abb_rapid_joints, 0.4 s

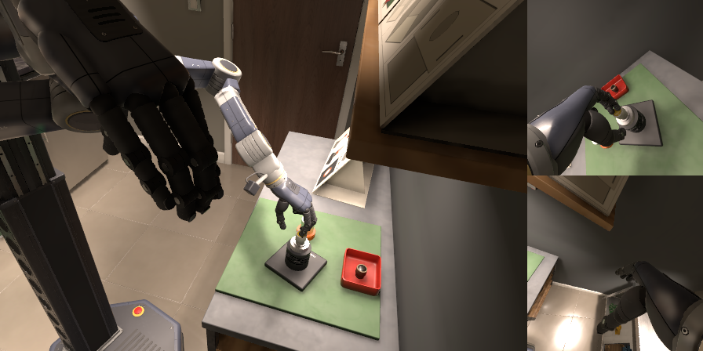R joints -41 104 38 70 -65 -110 -20, 545 -105 1421, 0 0 -100, 100 0 0, 96, tips 15 -12 123, 21 106 124, 4 106 125, -13 107 122, -28 104 102. L joints 72 71 -108 100 32 -54 65, 506 325 975, 4 0 -100, -96 -26 -4, 35, tips 15 -21 125, 24 -72 126, 6 -72 126, -10 -40 66, -21 -39 59. Torso joints 712. Base. Camera 746 -267 1592, -40 70 -59, 84 53 6
T_ROB_R: MoveAbsJ [-41.2,103.5,37.8,69.8,-65.3,-109.9,-20.3], vmax, fine, tool0;
T_ROB_R: g_MoveTo 96.0;
T_ROB_R: Set_thumb [14.9,-12.0,123.1];
T_ROB_R: Set_index [21.1,105.6,124.2];
T_ROB_R: Set_middle [3.9,106.3,125.3];
T_ROB_R: Set_ring [-12.6,106.7,121.6];
T_ROB_R: Set_little [-28.1,104.4,102.2];
T_ROB_L: MoveAbsJ [71.9,70.9,-108.0,99.9,31.6,-54.1,64.8], vmax, fine, tool0;
T_ROB_L: g_MoveTo 35.2;
T_ROB_L: Set_thumb [14.9,-21.5,124.7];
T_ROB_L: Set_index [23.5,-71.7,126.2];
T_ROB_L: Set_middle [6.5,-71.5,125.5];
T_ROB_L: Set_ring [-9.9,-40.2,65.8];
T_ROB_L: Set_little [-21.2,-38.6,59.1];
Set_torso [711.5];
Set_base [0.0,0.0,0.0];

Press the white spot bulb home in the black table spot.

T_ROB_R: MoveAbsJ [-41.3,103.7,37.5,70.2,-65.5,-110.2,-20.6], vmax, fine, tool0;
T_ROB_L: MoveAbsJ [68.2,73.5,-106.0,95.7,38.2,-54.1,62.0], vmax, fine, tool0;
T_ROB_L: g_MoveTo 38.4;
T_ROB_L: Set_thumb [15.1,-21.3,124.7];
T_ROB_L: Set_index [24.2,-72.7,126.1];
T_ROB_L: Set_middle [6.3,-75.0,127.1];
T_ROB_L: Set_ring [-9.9,-40.1,65.8];
T_ROB_L: Set_little [-20.8,-38.7,58.9];
